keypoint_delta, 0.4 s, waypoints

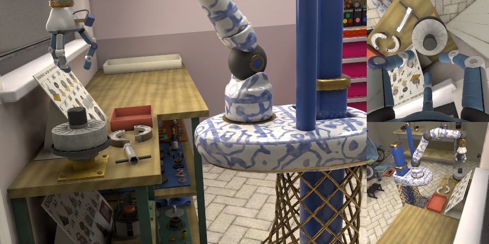R -297 146 1077, 1 100 1, -90 1 -43, 51, tips 0 -38 145, 27 16 140, -27 16 140. Camera 1225, -2 28 96, 100 7 0

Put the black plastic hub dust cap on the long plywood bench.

R498520497512500505487500496t500497497i508504502m492504502
